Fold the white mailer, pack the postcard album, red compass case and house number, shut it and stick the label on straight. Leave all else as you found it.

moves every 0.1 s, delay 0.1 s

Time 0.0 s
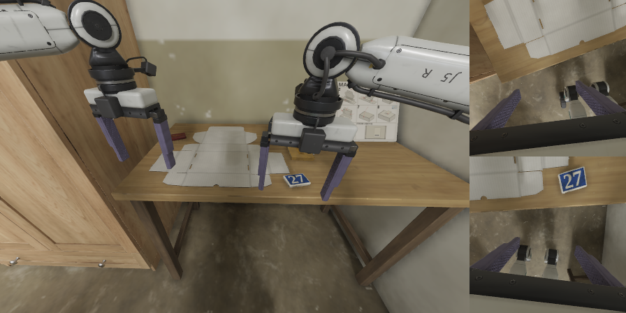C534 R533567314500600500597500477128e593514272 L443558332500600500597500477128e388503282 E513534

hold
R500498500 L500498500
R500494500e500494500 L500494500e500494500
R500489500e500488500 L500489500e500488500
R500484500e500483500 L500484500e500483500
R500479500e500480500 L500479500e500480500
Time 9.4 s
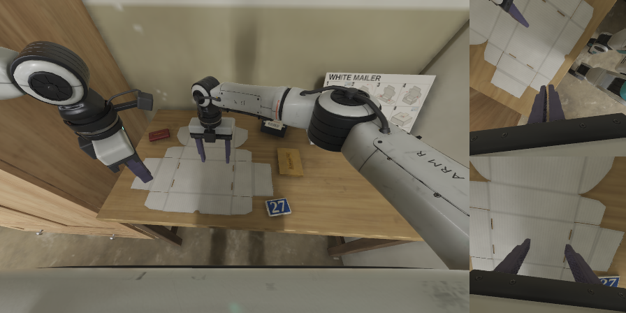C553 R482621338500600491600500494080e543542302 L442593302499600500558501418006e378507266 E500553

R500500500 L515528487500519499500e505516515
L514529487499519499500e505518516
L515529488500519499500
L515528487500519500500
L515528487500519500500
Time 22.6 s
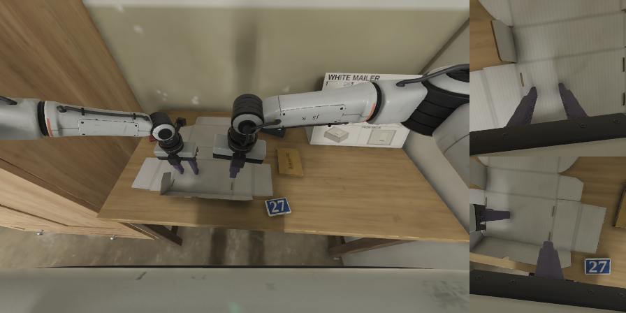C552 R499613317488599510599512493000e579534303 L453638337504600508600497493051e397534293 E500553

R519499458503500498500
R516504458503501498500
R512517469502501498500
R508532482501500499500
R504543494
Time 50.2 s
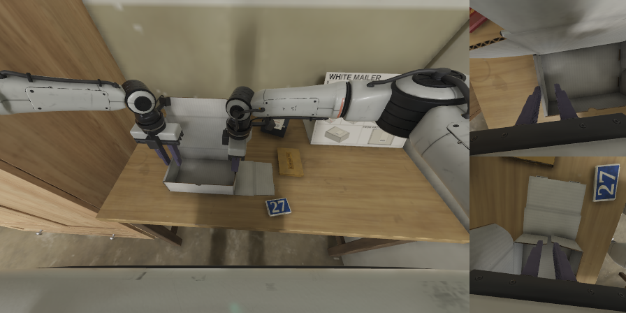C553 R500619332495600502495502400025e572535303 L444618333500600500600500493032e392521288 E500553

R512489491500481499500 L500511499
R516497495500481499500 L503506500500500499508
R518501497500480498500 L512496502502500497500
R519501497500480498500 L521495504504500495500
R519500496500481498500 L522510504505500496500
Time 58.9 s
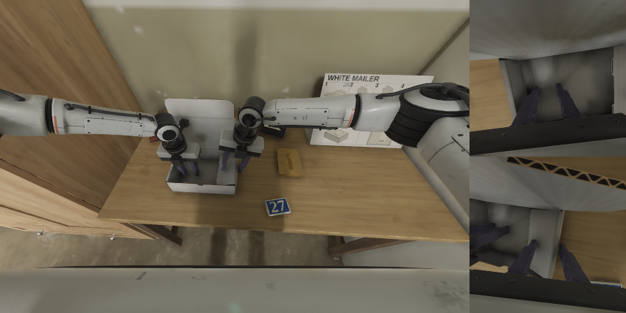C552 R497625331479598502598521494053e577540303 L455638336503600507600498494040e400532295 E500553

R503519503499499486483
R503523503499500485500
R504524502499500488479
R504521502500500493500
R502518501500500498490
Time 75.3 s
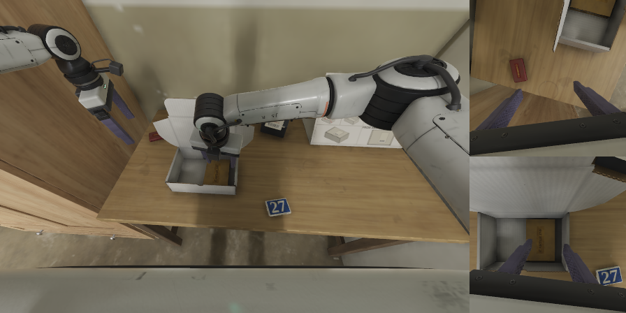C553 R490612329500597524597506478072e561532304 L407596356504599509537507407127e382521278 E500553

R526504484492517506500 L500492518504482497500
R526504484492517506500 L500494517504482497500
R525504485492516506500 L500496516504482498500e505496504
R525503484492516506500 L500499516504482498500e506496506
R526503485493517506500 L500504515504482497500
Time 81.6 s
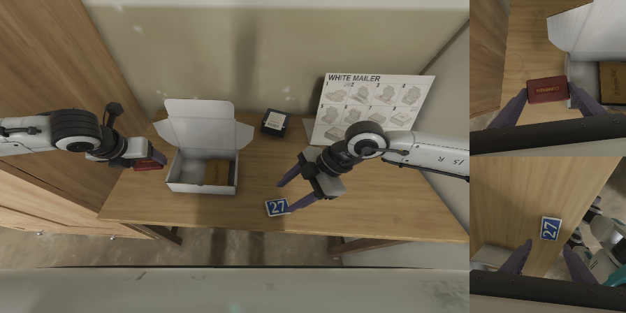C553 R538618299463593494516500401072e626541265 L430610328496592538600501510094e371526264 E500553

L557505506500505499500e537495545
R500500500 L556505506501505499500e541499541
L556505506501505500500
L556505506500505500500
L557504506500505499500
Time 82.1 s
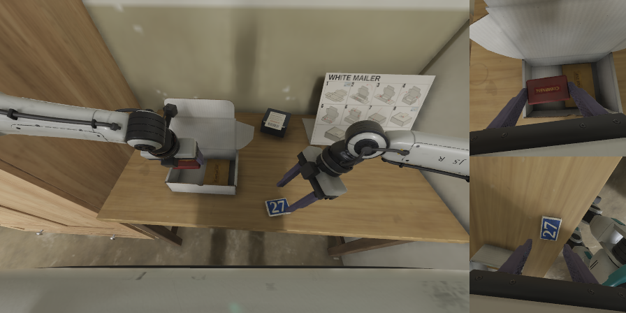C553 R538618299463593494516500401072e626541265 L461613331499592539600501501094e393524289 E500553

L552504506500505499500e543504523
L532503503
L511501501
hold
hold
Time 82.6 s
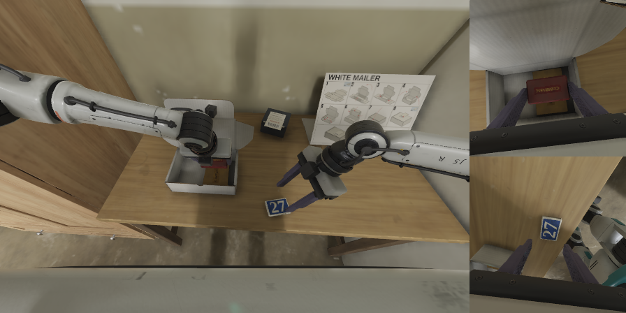C553 R538618300463593494516500401072e626541265 L481615333502592539600501495094e410526299 E500553

hold
hold
L499516500
L499532500
L499537499
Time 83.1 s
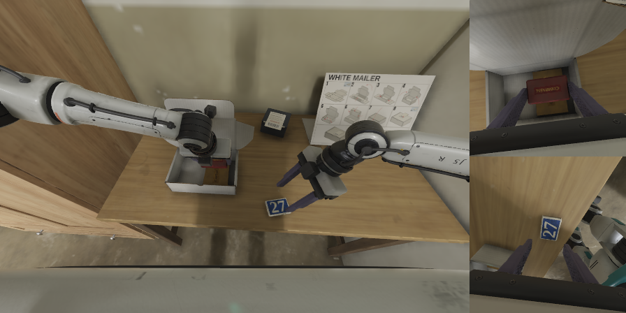C553 R538618300463593494516500401072e626541265 L481617334502592539600500495094e410528299 E500553

L499531499e505515502
L499522500e503511501
L500514500500501500512e501509500
Le500503500
L500501499
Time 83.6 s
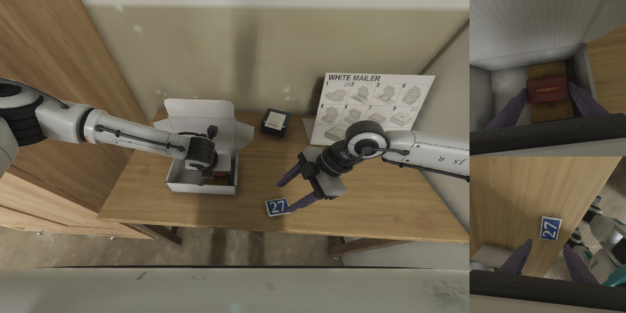C553 R538618299463593494516500401072e626541265 L481632333502592539600500494094e412537300 E500553

hold
hold
hold
R500522498500501500500 L500478501
R500543497 L498455501500500500460
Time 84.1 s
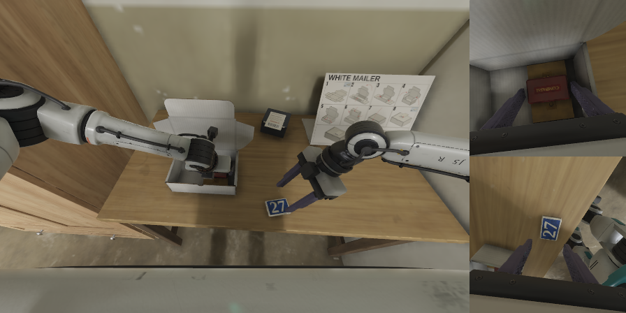C553 R538619300463593495516500401072e627541265 L481632333502592538600500494106e413537300 E500553

R500547497500501500500 L491449501500503500460e481467491
R500537499500501500470 L482456500499507501460
R500521500 L469469501498512502500
R500507500 L458483501497516503460
L453490501496517503472
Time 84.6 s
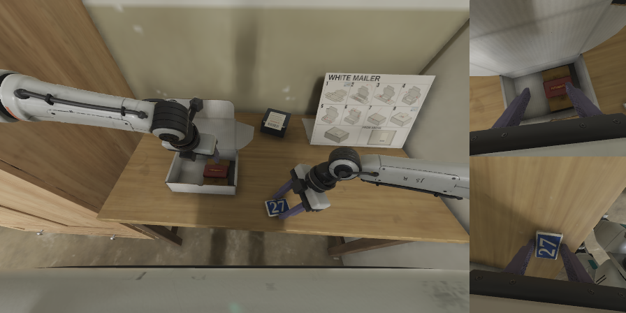C553 R538637299463593494514500401056e624549267 L471609334506593537598502480072e400523293 E500553

L452491500496518503500e461495466
L453491501497518503500e465495465
L453490501497518503500e469498465
L452490501497518503500e474502467
R500496500 L452491500497518504500e478502469
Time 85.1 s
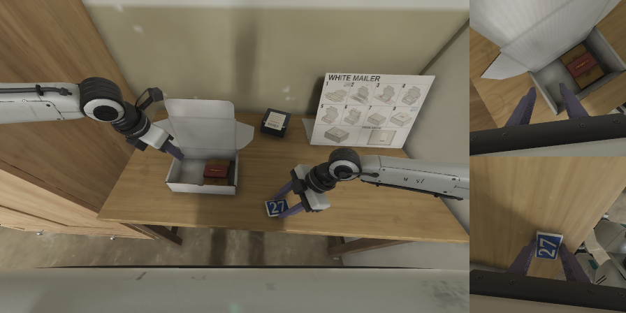C553 R538637299463593495514500401055e624549267 L445604334513595528586504449055e379521274 E500553

R500476500e503488499 L452491501497518504500
R499454501500500500510e506479497 L453491501497518504500
R493446504e503480501 L453491501497518503500
R484450506500501500500e496484510 L455491502497519503500
R469464512500502500500e484489526 L461492506497519503500
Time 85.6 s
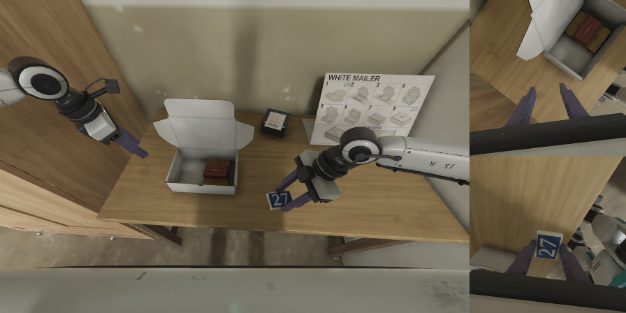C553 R536619300463593495513500401055e626542266 L419599335515597518564504423055e370523260 E500553

R455477517500503500500 L469494510497518504500
R448484520499503500491 L480496517497518504500
R448486521500503501500 L492498524497518504500
R448488520500504501500 L504500531497518503500
R448491520500504501500e455496532 L514501536498518503500
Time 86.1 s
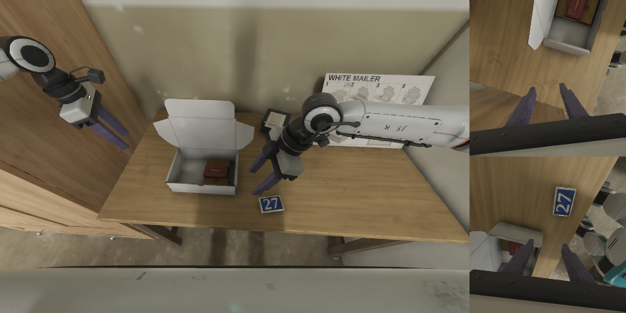C553 R512607309463593497508500400065e610539285 L408597343514599507533501406055e373522266 E500553

R447496521501504501500 L519502540498518503500
R448501521501504500500 L522503541498518504500
R452506519501504500500 L522503539498516503500
R456508517501503501500 L520503536498515503500
R457511518501503501500 L515502526499511502500
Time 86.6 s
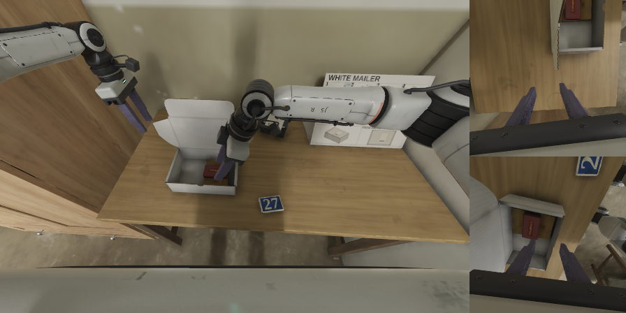C553 R484607319464593499501499400056e583539300 L419598364511599497501497400055e395524290 E500553

R453513520501504501500 L507501513
R450515520501504501500
R448515520501504501500 L498500500501500501500
R461512516
R482506508
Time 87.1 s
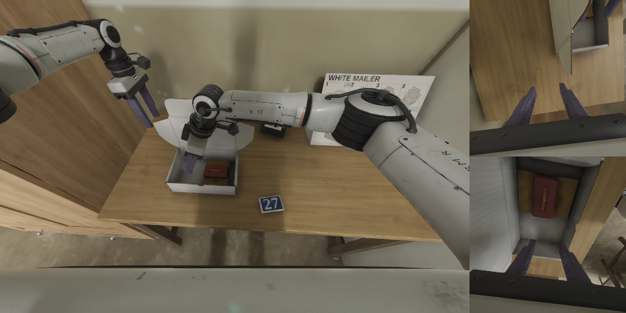C553 R458614329463593501495499400056e556544303 L422599369508600495493496400055e407526297 E500553

R497502504
L500499500
hold
hold
hold
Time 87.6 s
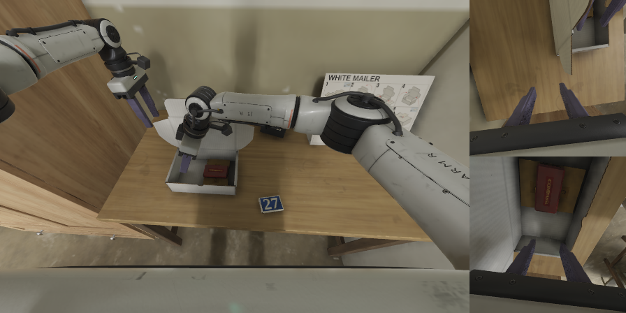C553 R456615331462593502495500400056e551545303 L421598369508600496494496400055e407526297 E500553

hold
R501501501
hold
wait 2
R500519499
R501538499
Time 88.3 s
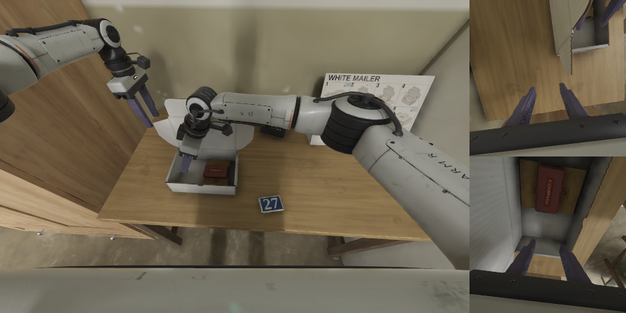C553 R456615331462593502495500400056e551545303 L421598369508600496494496400055e407526297 E500553

R501545499
R501540499
R500529499
R500517500500500500511
R500508500
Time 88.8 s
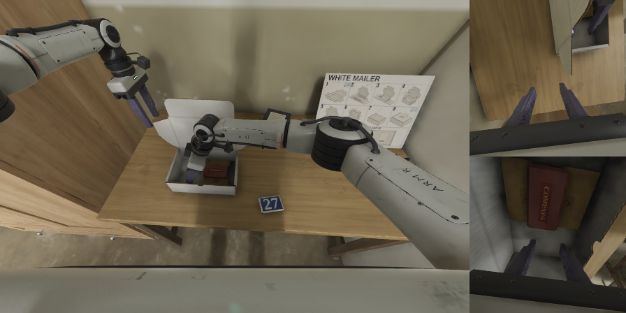C553 R456635331462593502495500400056e549555300 L421598369508600496494496400055e407526297 E500553

hold
hold
hold
hold
hold
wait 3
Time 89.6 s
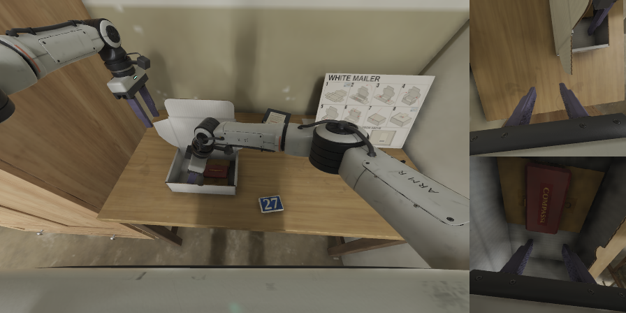C553 R456637331462593502495500400067e548556300 L421598369508600496494496400055e407526297 E500553

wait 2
R500476500
R500453500
R504445499
R509449495500499500521
R524460491500498500500
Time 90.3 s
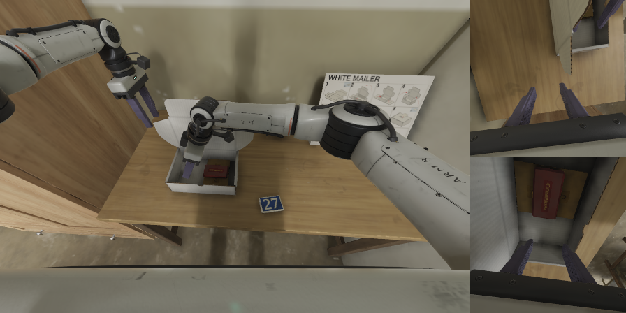C553 R457618330462593502495500400067e552548302 L421598369508600496494496400055e407526297 E500553

R539472486499497499500
R547481483499497500500e549485499
R550485482500496500500
R551489481499496500500
R551493481499497499500
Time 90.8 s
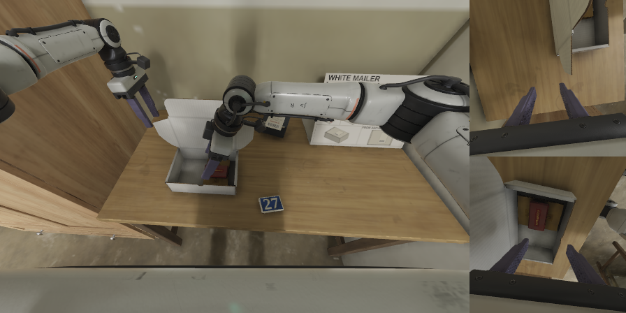C553 R480605322462592501500501400088e575538303 L421598369508600496494496400055e407526297 E500553

R552500481499497499500
R552505481499496500500
R551512481499496500500
R550517481499496499500
R549521482499496499500
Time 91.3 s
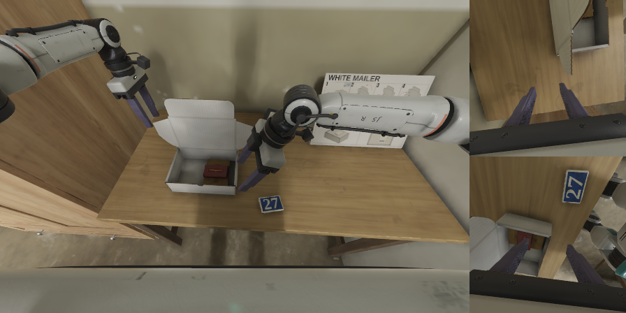C553 R507607312462592499506501400088e602539291 L421598369508600496494496400055e407526297 E500553

R548523482499496499500
R548523482499497499500
R545521483499497499500e530501465
R528513490
R509504497
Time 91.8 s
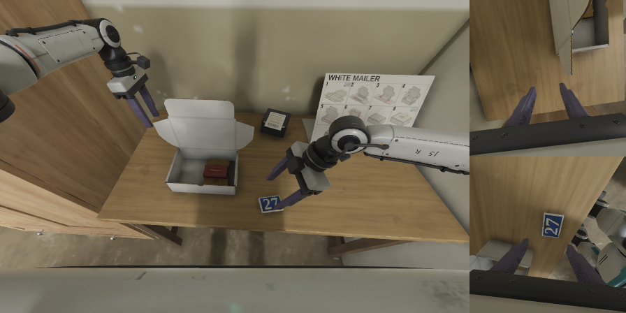C553 R532618303463593496512500401088e621542273 L421598369508600496494496400055e407526297 E500553

hold
R499500500500500500500
hold
hold
R500522499
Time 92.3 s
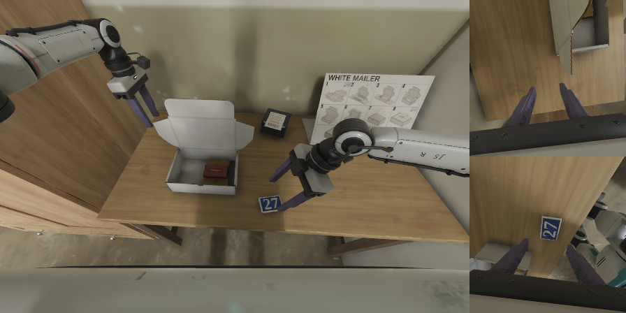C553 R533618302463593496512500401088e623542271 L421598369508600496494496400055e407526297 E500553

R500543497
R500547497
R500537499
R500521500
R500507500
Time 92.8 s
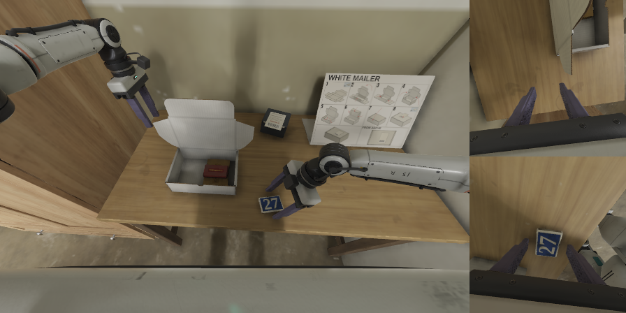C553 R533637301463593495512500401088e621549272 L421598369508600496494496400055e407526297 E500553

hold
R501500500500500500460
R501500500500500500460
R500500500500500500460
hold
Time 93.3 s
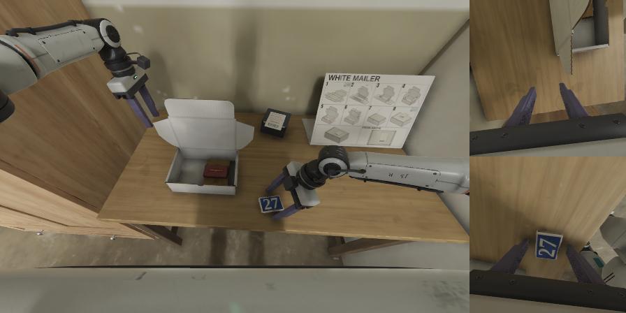C553 R533638302463593496512500401084e621550272 L421598369508600496494496400055e407526297 E500553

R500499500500500500469
hold
hold
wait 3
R500477500e503487500
R499453500
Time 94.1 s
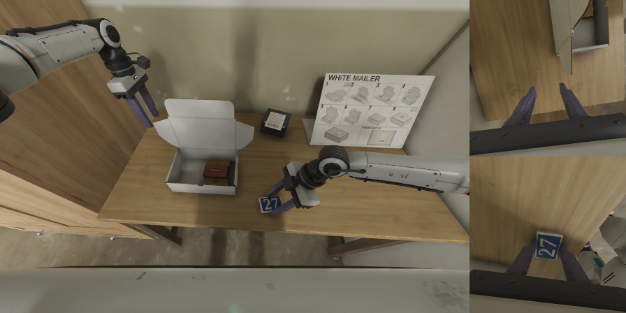C553 R533637301463593495512500401055e621550271 L421598369508600496494496400055e407526297 E500553

R497443500
R492446501
R479455505499501500500
R466465509499503500500
R456481514500503500500e468493536
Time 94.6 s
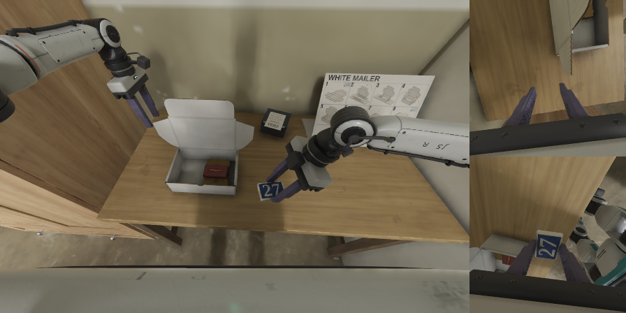C553 R526609303463593496511500401055e621540274 L421598369508600496494496400055e407526297 E500553

R450494518500503500500e462496538
R449503519500504501500
R449506520501504501500
R449507521501503501500
R449507521501503501500
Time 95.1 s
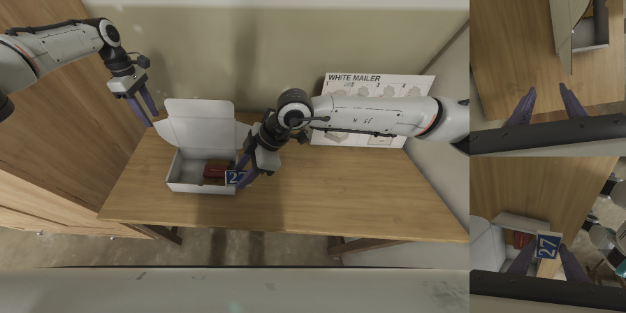C553 R500608313463593497505499400055e599539293 L421598369508600496494496400055e407526297 E500553

R449508521501504501500
R449508521501504501500
R449508521501504500500
R449508521501503500500
R449508521501503501500
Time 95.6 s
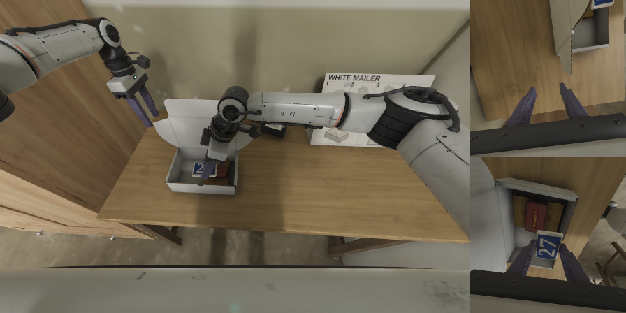C553 R472612324464593500498499400055e571542303 L421598369508600496494496400055e407526297 E500553

R453507520501503501500
R471504513
hold
R501500502501501501500
hold
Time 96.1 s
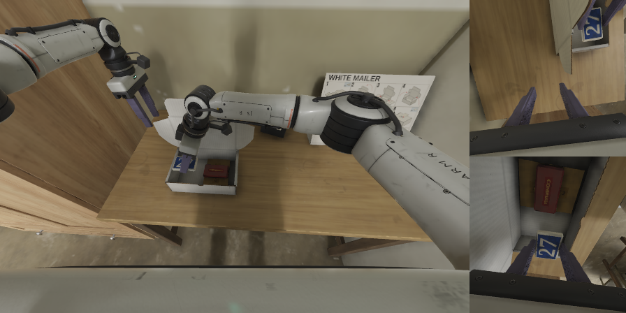C553 R456614330463593502495500400055e551545303 L421598369508600496494496400055e407526297 E500553

hold
R500520501
R501539501
R500545500
R500540500
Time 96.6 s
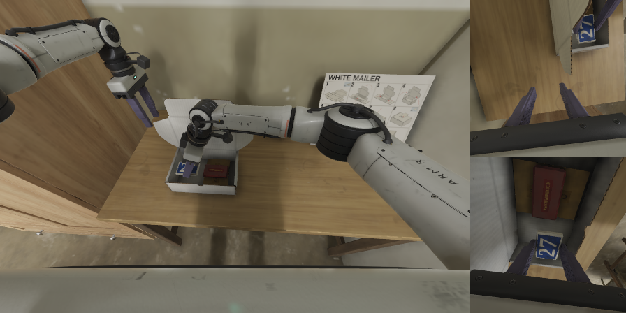C553 R456625331463593501495499400055e550549302 L421598369508600496494496400055e407526297 E500553

R500529499
R501517500501500500512
R500507500
hold
hold
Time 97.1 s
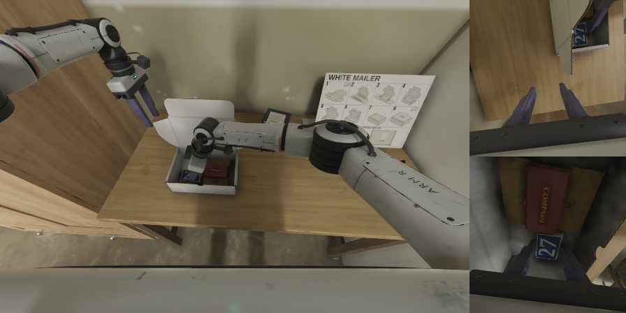C553 R456637330463593502495500400059e548556300 L421598369508600496494496400055e407526297 E500553

hold
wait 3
R500478501 L501500499
R501456501 L501500498500499500500
R502446500
R505448499499500499488
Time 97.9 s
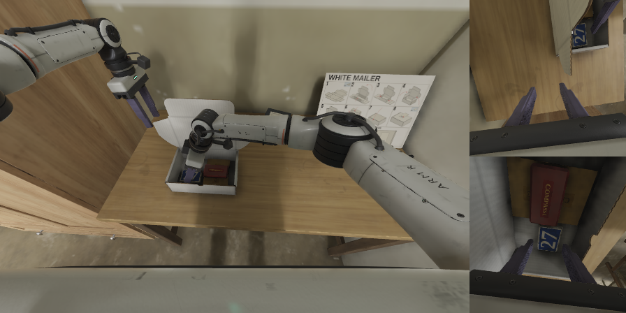C553 R456627331462593502495501400067e550551301 L422598368508600496494496400055e406526297 E500553

R515452498499500497500
R526457497499500495500
R534461497499500493500e520469503
R539466496499500492500
R545479495499500491500
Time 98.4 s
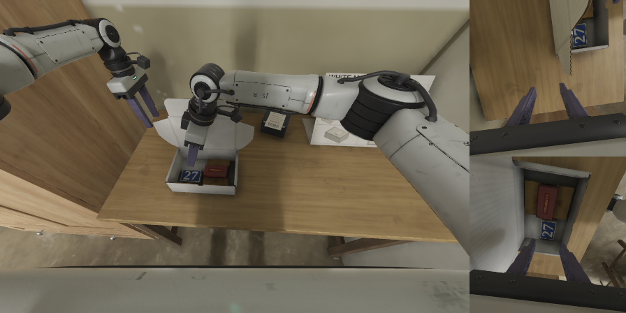C553 R466602330469595502494500400055e559536304 L422598368508600496495496400055e406526297 E500553

R550494495499500491500
R549513496499500491500
R545528496499500491500
R542537496499499491500
R537536496499499492500
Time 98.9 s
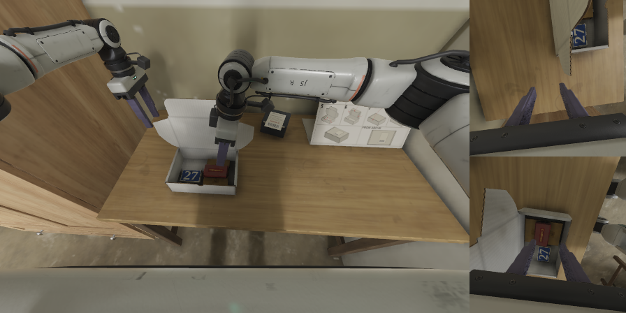C553 R491602327484599502494501400055e573531303 L422598368508600496495496400055e406526297 E500553

R523522497499500495500
hold
hold
hold
R499515500 L510500498
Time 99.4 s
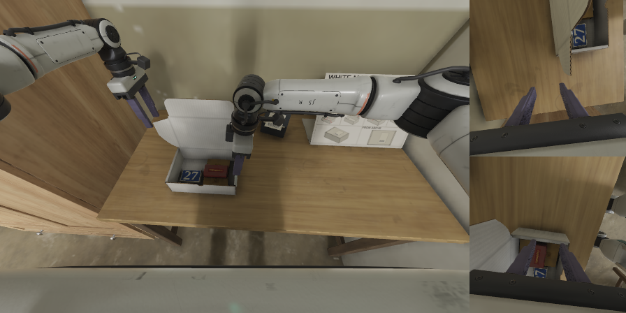C553 R502612326491600500495500400055e578535302 L422598368508600496495496400055e406526297 E500553

R499529500500501500500 L520500497499501500500e505495501
R499529499 L523500497
R499520500 L521500494
R500512500 L512500483499500500500
L504501473
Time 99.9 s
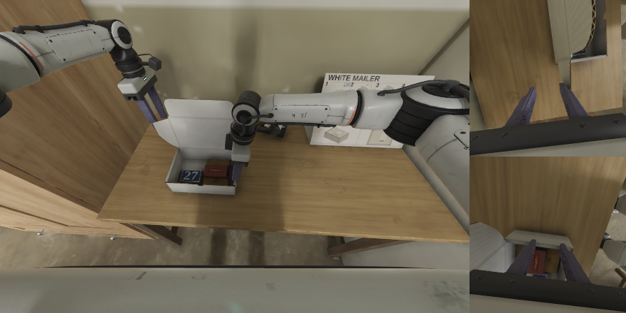C552 R501621326491600501494500400055e577539302 L430598367508600495494495400055e407524298 E500553

L506498472500500499500
L514494476501500499500e480488485
L523491481501500499500e491487491
L528491485501500499497
L529494490501500499500
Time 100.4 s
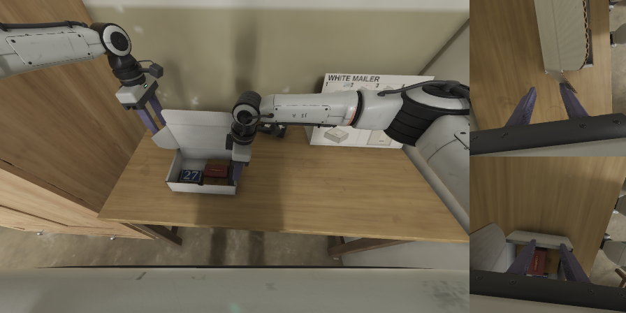C552 R501620326491600501494500400055e577539303 L436596354508600498494498400054e396519290 E500553

L528497495501500499482
L525499500
L521500504499500499474
L515500508
L510500510
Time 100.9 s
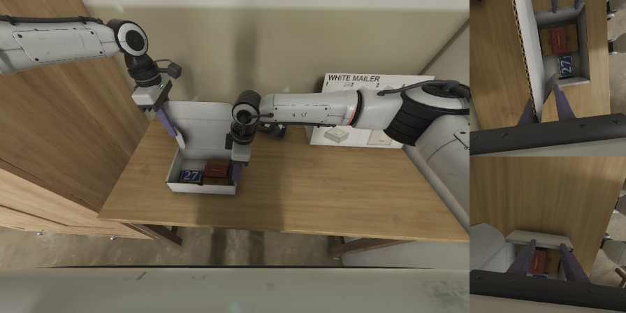C552 R501620326491600501494500400055e577539303 L449594351508600500494500400025e399517292 E500553

hold
hold
hold
L501501503500499500490
L500501502500499500490
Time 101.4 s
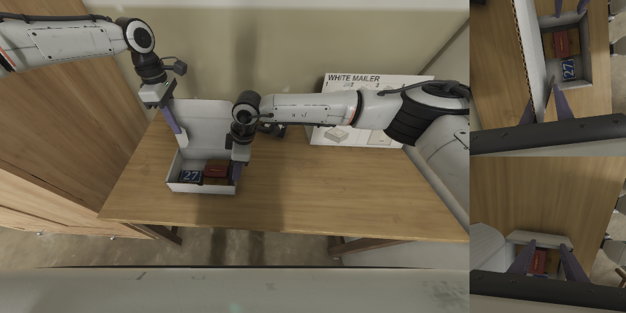C552 R501620326491600501494500400055e577539303 L451594353508600499494500400025e402518294 E500553

L500501502500500500475
hold
hold
hold
R503501501500500501500
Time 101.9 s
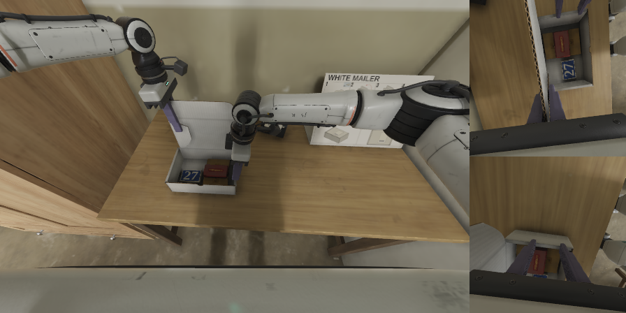C552 R501620326491600501494500400055e577539303 L452594353508600499494500400007e402518294 E500553

R508482504500500502500
R517467511501500506500
R529466518501500510500
R537474524500500513500
R538478528500500515500
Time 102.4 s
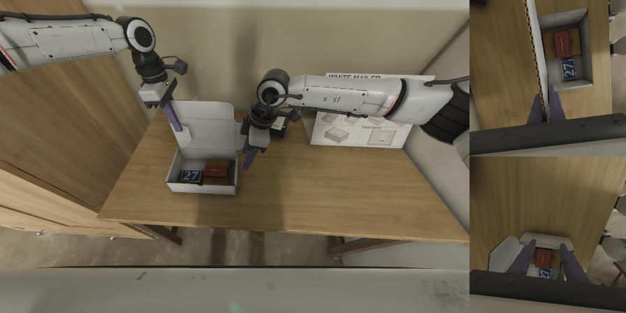C553 R511608332480598502494500400055e588536299 L452594353508600499494500400007e402518294 E500553

R533481533500500516500
R523485541500499517500
R514489547499499517500
R508491550499499518500
R494494541499499516500
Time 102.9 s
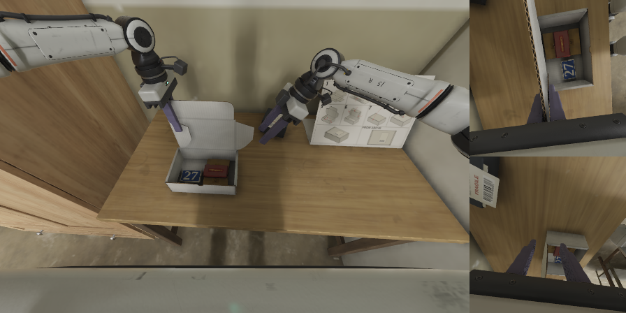C553 R524599353450587500496497400055e602540291 L452594353508600499494500400007e402518293 E500553

R473498523500499511500
R467500500500499505500
R480500480
R490498472501501500500e522497489
R487495474501501500500
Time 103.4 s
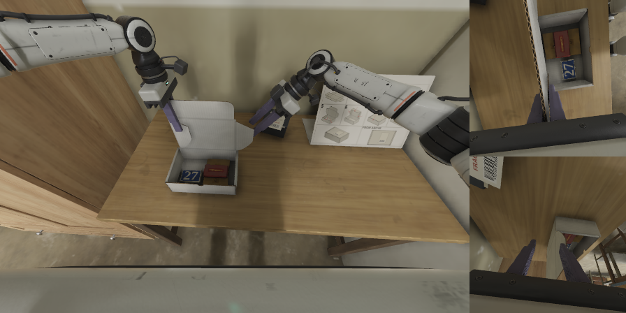C553 R514598356439579499497496400055e595545295 L452594353508600499493499400007e402517293 E500553

R479494479501501500500
R473494485501501501500
R471497489501501501497 L501502500501498500500
R471498494501501501500
R474499499501501500481
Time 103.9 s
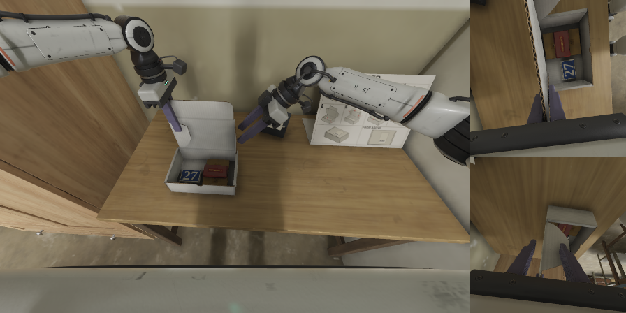C553 R502596347439579503495499400055e598543293 L451594353508600499493500400007e402518293 E500553

R478501504
R484501508500500501473
R491500509500500501500
R495500507
hold
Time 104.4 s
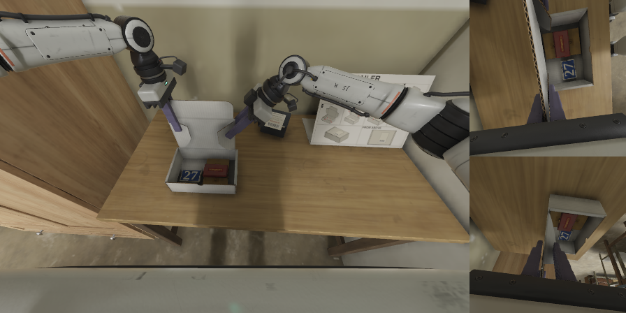C553 R494596350439579503495500400025e591543297 L451594353508600500494500400007e402517293 E500553

hold
hold
R500500501500501500475 L501501500500500500540
L501501500500500500540
L502501500500500500540
L501501500500500500534
